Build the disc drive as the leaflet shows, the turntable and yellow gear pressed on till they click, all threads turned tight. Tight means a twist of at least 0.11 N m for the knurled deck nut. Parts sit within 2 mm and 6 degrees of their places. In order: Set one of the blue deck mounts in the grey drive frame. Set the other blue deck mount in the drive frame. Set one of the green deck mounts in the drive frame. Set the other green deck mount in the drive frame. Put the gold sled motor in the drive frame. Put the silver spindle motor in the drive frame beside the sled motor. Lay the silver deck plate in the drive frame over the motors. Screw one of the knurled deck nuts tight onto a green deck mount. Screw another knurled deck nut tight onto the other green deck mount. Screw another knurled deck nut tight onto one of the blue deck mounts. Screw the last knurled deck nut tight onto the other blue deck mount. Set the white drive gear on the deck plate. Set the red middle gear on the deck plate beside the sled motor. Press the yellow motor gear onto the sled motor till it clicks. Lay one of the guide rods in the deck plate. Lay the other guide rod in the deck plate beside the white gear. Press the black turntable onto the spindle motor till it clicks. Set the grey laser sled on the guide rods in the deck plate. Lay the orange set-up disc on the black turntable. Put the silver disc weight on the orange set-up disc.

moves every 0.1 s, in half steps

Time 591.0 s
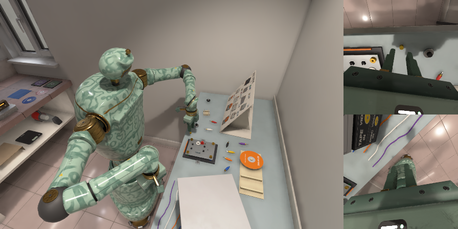C539 R476686347500600500425500433018e414630309 L523707460499600499554501584028e518640531

hold
hold
hold
L498518501
L498534501
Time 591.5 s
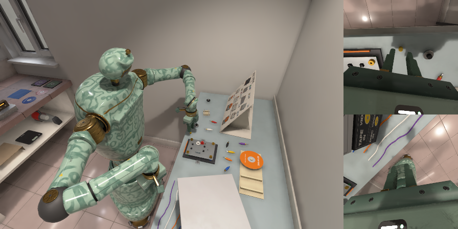C539 R476686347500600500425500433018e414630309 L523709460499600500554501584028e518642531

L498536501
L500528500
L500516500
hold
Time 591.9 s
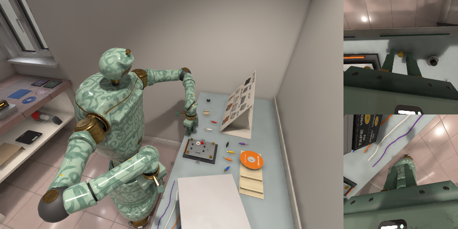C539 R476686347500600500425500433018e414630309 L523715460499600500554501584028e518646531

hold
L498498501502500499472
hold
L500500500500500500500
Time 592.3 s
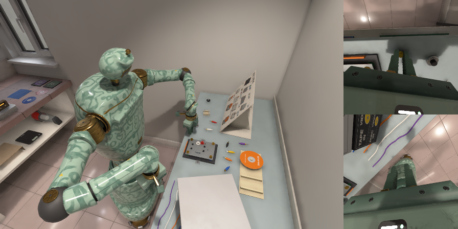C539 R476686347500600500425500433018e414630309 L522715460499600501554500584011e518645530

L500500500
hold
hold
L498488501
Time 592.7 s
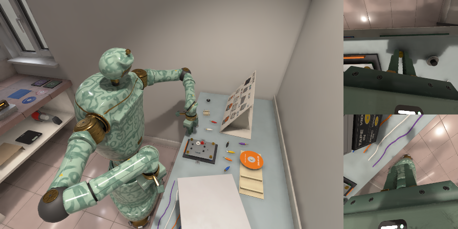C539 R476686347500600500425500433018e414630309 L522715460499600500554500584011e518645531

L500476500
L503464497500498500500
L507458487500494500500
L519452467500488500500
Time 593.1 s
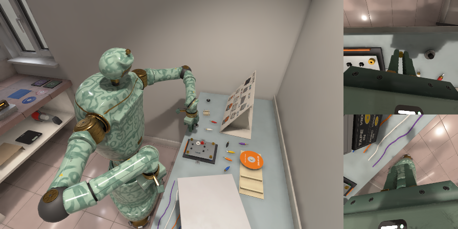C539 R476686347500600500425500433018e414630309 L524708458499600500552500586011e519641530

L535452445500484500500
L548462426500482500500
L554478418500480500500
L551490423499482498500
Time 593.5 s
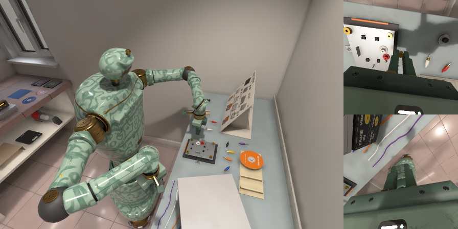C539 R476686347500600500425500433018e414630309 L534701442499600501539500592011e523636515

L545496431499484498500
L538498442497488499500
L530500455497490499500
L516500476
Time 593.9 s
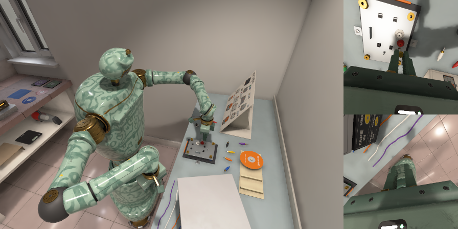C539 R476686347500600500425500433018e414630309 L541701431499600500531500595011e524637502

hold
hold
L501500502
hold
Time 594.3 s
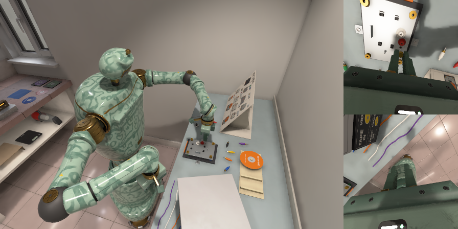C539 R476686347500600500425500433018e414630309 L542701431499600500531500595011e524637501

L500500500
L498504501
L500506500
L500508500
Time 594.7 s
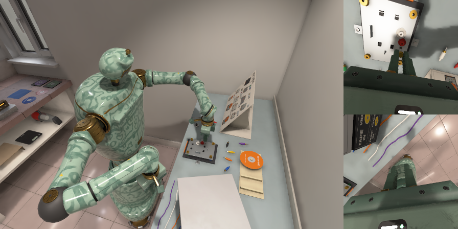C539 R476686347500600500425500433018e414630309 L542702431499600500531500595011e524637501

L500510500e499514498
L498510501
L498510501
L498508501
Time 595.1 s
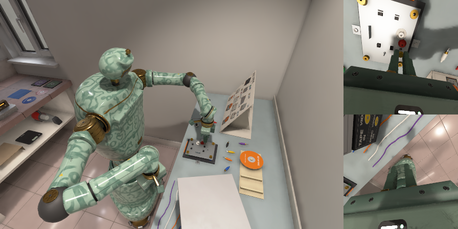C539 R476686347500600500425500433018e414630309 L542704431499600500531500595011e524640501

L498510501
L500510500
L500510500
L498508501
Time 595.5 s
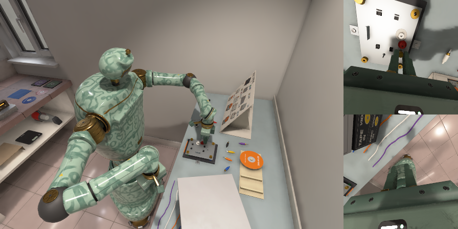C539 R476686347500600500425500433018e414630309 L542706431499600500531500595011e524641500

L498508501
L500508500
L500506500
L500506500
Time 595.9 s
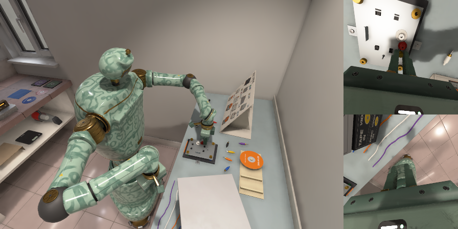C539 R476686347500600500425500433018e414630309 L542708431499600500531500595011e524642500

L498506501
L498504501
L499504503
hold
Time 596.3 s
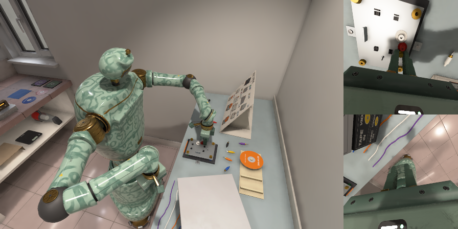C539 R476686347500600500425500433018e414630309 L542709431499600500531501595011e524643500

hold
L500500500502500499500
hold
hold
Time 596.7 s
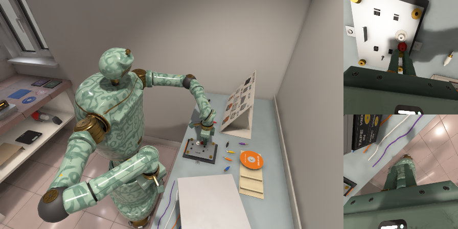C539 R476686347500600500425500433018e414630309 L542709431500600501531500595011e524643500

L498504501
L498508501
L498512501
L498518501
L498522501
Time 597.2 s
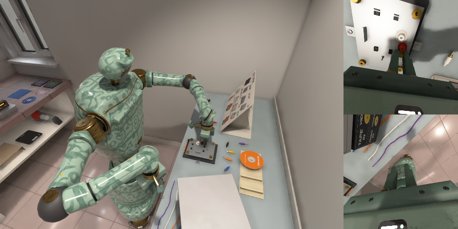C539 R476686347500600500425500433018e414630309 L542709431500600500531500595011e524643500

L501522502
L501524502
hold
hold
L501516502
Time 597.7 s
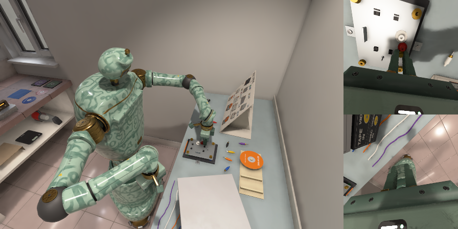C539 R476686347500600500425500433018e414630309 L542709431500600500531500595011e524643500

L500508500
L500500500
L500494500
L500492500
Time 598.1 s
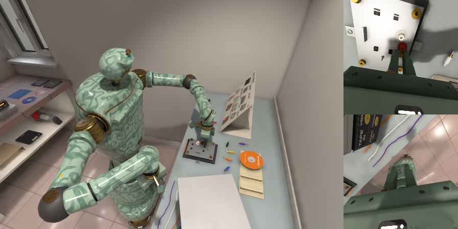C539 R476686347500600500425500433018e414630309 L542709431499600501531500595011e524643500

hold
hold
L500500500
L500502500500500500510
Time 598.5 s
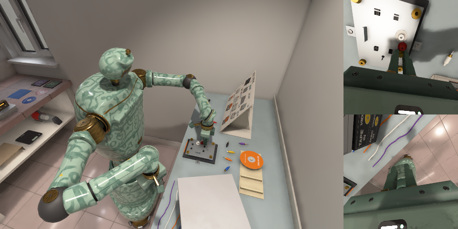C539 R476686347500600500425500433018e414630309 L542709431499600501531500595013e524642500

L500502500500500500506
L498502501
hold
hold
hold
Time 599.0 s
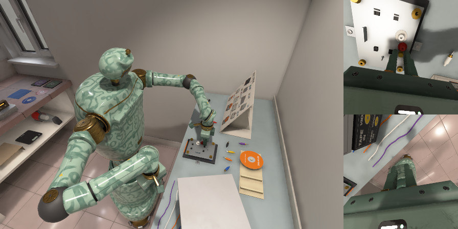C539 R476686347500600500425500433018e414630309 L542709431499600501531500595017e524643500

hold
hold
L500484500
L499468504500502500500
L503460522500512500500
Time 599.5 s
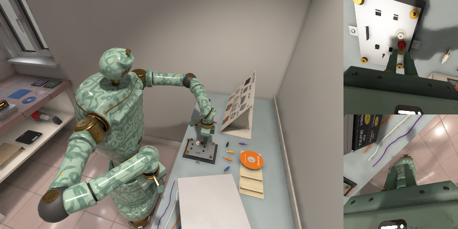C539 R476686347500600500425500433018e414630309 L542705431499600501533500594017e524641500

L506464546500526500500
L510474577500540500500
L512484599500548500500
L514492611500552500500
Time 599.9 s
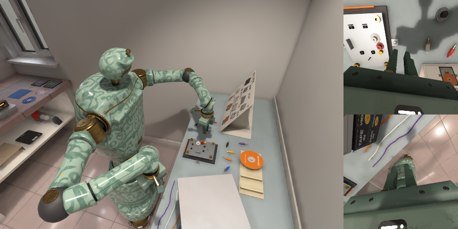C539 R476686347500600500425500433018e414630309 L544700448500600500559500580017e523639515

L515496615500552500500
L515500615500552500500
L515500613502554499500
L515500613503554501500
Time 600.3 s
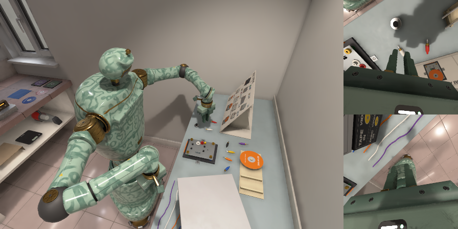C539 R476686347500600500425500433018e414630309 L548700472500600500586500551017e516641535

L515500615503554501500
L515502615500554500500
L515502613500552500500
L512508605503548501500
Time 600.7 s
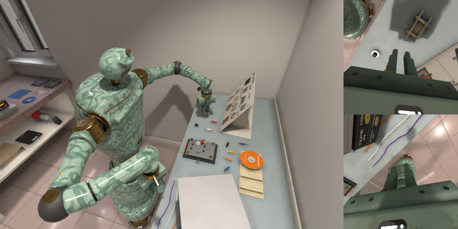C539 R476686347500600500425500433018e414630309 L551700496499600499599501515017e506642551

L511516593503546501500
L509528568500538500500
L506532544500528500500
L503522522502516499500
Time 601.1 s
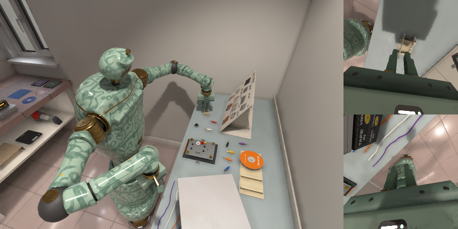C539 R476686347500600500425500433018e414630309 L553706509499600499600501490017e500644558

hold
hold
hold
L498516501
L497534499500498500500
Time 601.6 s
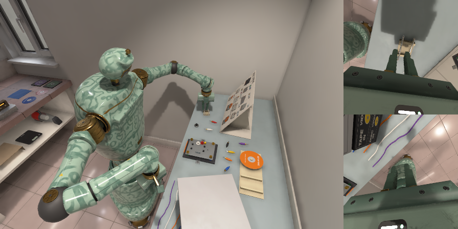C539 R476686347500600500425500433018e414630309 L553708509499600500599501490017e500644558

L497536499
L500528500
L500516500
hold
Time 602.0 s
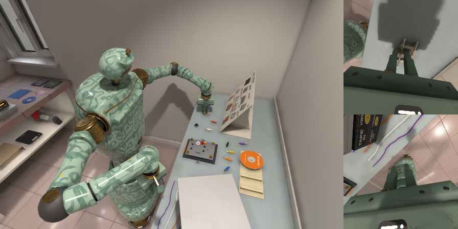C539 R476686347500600500425500433018e414630309 L553714509499600500600501490017e500647557

hold
L498498501499500498483
hold
L498498501500500500500
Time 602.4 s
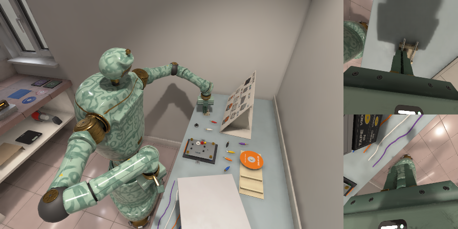C539 R476686347500600500425500433018e414630309 L553714509500600500600500490003e500646557

hold
hold
hold
L500488500
L500476500500502500500
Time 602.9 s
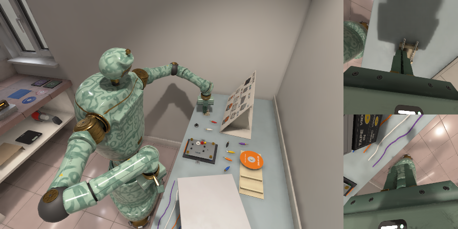C539 R476686347500600500425500433018e414630309 L553713509500600500600500490002e500646557

L498464494500510500500
L495458483500522500500
L488456456500536500500
L482458428500546500500
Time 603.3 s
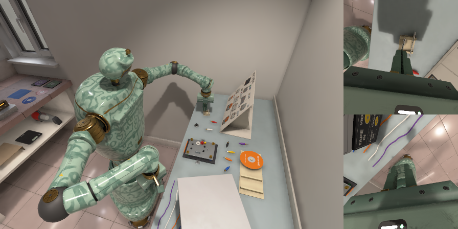C539 R476686347500600500425500433018e414630309 L552705505500600499597500475002e501644557

L476470409500552500500
L472482400500554500500
L472492398500556500500
L472496398500556500500
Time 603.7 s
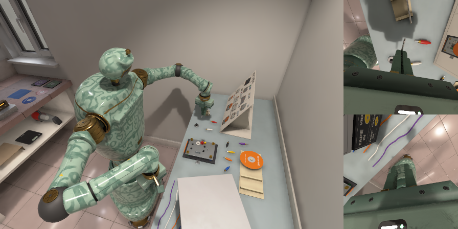C539 R476686347500600500425500433018e414630309 L546701485500600500580500440002e509646547

L472498398500556500500
L471500396498556501500
L474500397498556501500
L474500397500556500500
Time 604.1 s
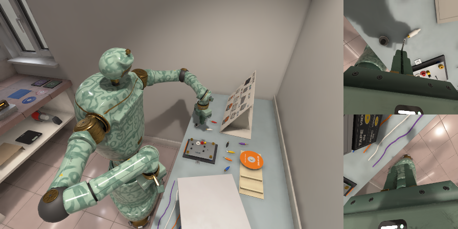C539 R476686347500600500425500433018e414630309 L540701463499600500548500412002e517648532

L472500398500556500500
L472500398500554500500
L472498398498554501500
L472498398497554499500
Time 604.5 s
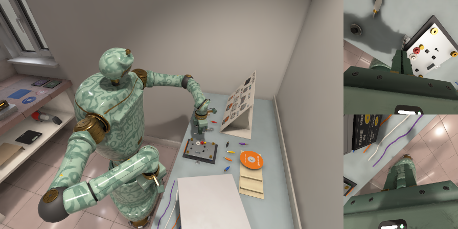C539 R476686347500600500425500433018e414630309 L535701441499600500509501400002e522651512

L472502406497552499500
L476504417500546500500
L481508435500536500500
L486510450497528499500
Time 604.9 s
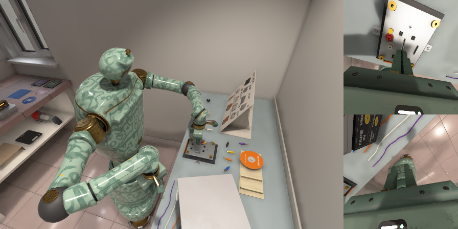C539 R476686347500600500425500433018e414630309 L530702423499600501475500403002e522653495

L492506473497516499500
hold
L500498500
L500500500500500500500
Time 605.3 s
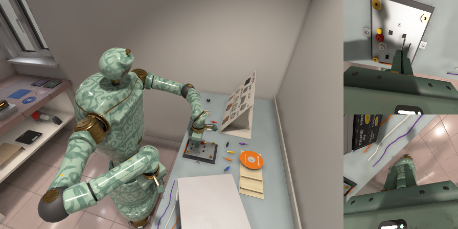C539 R476686347500600500425500433018e414630309 L529702419499600500468500405002e521654492

hold
hold
L500506500498500494500
L500512500497500490500
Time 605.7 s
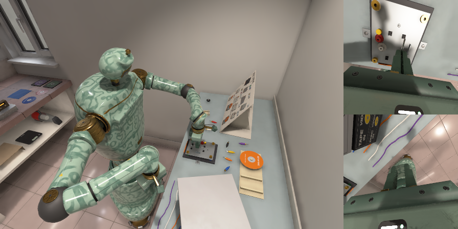C539 R476686347500600500425500433018e414630309 L529704419502600499468500405002e521655492

L498518501
L498518501
L500516500
L500514500
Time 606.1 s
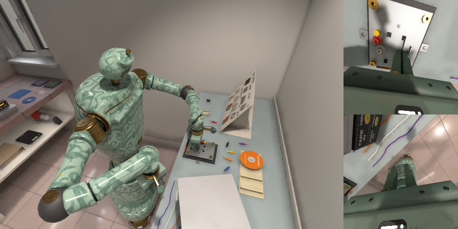C539 R476686347500600500425500433018e414630309 L529707419503600498468500405002e520658492

L501510502
L499508503
hold
L498502501
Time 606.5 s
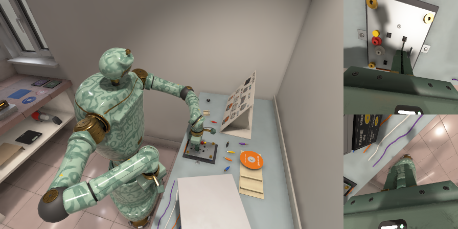C539 R476686347500600500425500433018e414630309 L529709419504600498468500405002e520659492

hold
L496502501
L496502501501500502500
L498502501501500504500
L498502501502500506500
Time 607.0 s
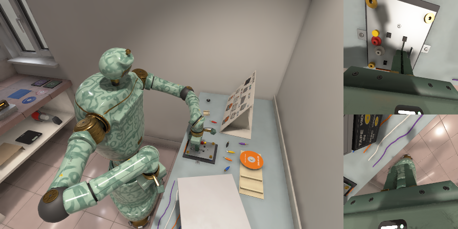C539 R476686347500600500425500433018e414630309 L529709419502600499468500405002e520659492

L498502501502500506500
hold
hold
L498500501500500500510
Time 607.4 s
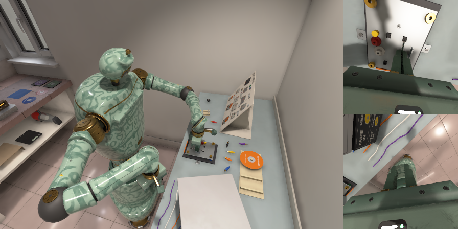C539 R476686347500600500425500433018e414630309 L529710419500600500468500405002e520659492

L498500501501500502506
hold
hold
hold
hold
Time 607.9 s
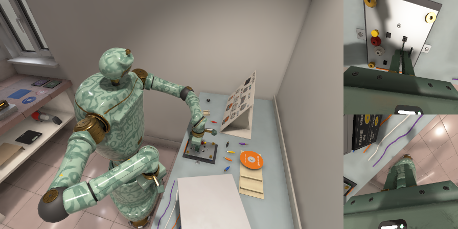C539 R476686347500600500425500433018e414630309 L528710419499600500468500405007e520659491

L498486501
L499470503499498498500
L505462517499488496500
L513462536498476494500
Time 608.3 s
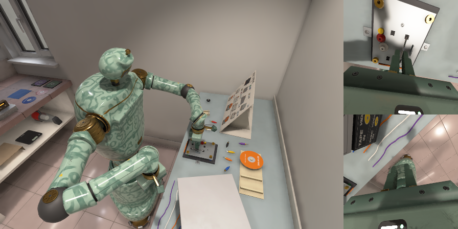C539 R476686347500600500425500433018e414630309 L529704422501600500474500404007e521656493

L524470564498462492500
L532480587499452490508
L535488598501446489500
L538492601501444489500
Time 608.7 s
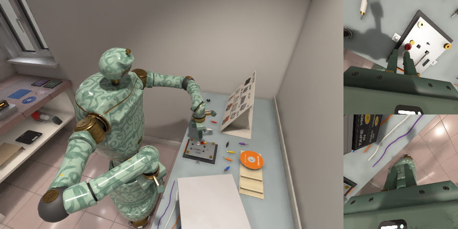C539 R476686347500600500425500433018e414630309 L536700440508600500509500400015e522650509

L539496603503444489500
L537498604505446490500e485488578
L535500604505446490500
L535500604507446489500
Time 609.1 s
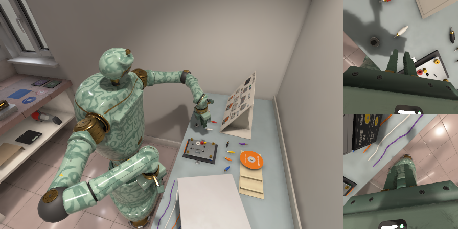C539 R476686347500600500425500433018e414630309 L544700462515599508548500412015e519647526

L536498606507446489500
L534498607508446491500
L531498605510446493500
L533498605510446493500
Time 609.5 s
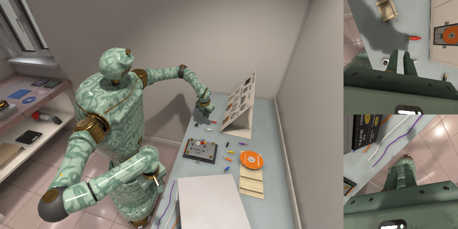C539 R476686347500600500425500433018e414630309 L551700484515597520578500438015e515644538

L533500605511446494500
L531502604511446494500
L526508597511450496500
L523514585510454497500
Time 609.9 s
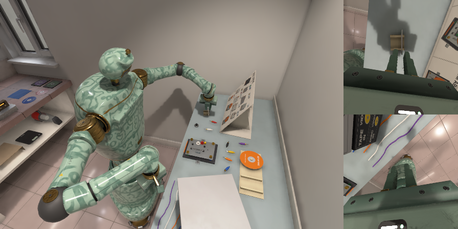C539 R476686347500600500425500433018e414630309 L558701505508594532596501472015e511641545

L518522564510462497500
L511528543508472498500
L505518522504484499500
hold
